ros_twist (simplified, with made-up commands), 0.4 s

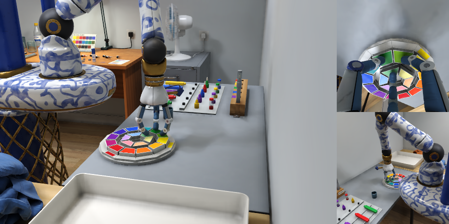R 421 -86 823, 0 -4 -100, 18 -98 4, 41, tips 0 -28 146, 25 15 147, -25 15 147. Base. Camera 716 -1039 1253, -24 91 -35, 97 25 -1

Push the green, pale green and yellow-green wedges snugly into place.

twist: {linear: {x: -0.001, y: 0.001, z: 0.021}, angular: {x: 0.00, y: 0.00, z: 0.00}}
gripper: {position: 0.048}
thumb: {thumb_x: 0.000, thumb_y: -0.006, thumb_z: 0.002}
index: {index_x: 0.003, index_y: 0.001, index_z: -0.002}
middle: {middle_x: 0.000, middle_y: 0.000, middle_z: 0.000}
cmd_vel: {linear: {x: 0.000, y: 0.000}, angular: {z: 0.000}}
